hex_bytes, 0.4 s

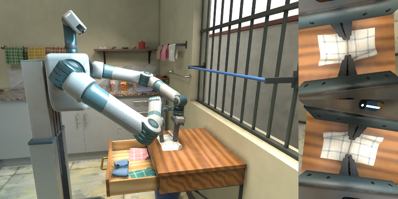R 78 537 1141, 17 98 3, 16 1 -99, 3. L 164 538 1150, -10 99 -2, -16 0 99, 2. Base. Camera 1372, 0 23 97, 100 1 0

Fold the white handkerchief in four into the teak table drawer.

84A8046247EB7FF7FCFFF83A81B626800800800F6D800800800
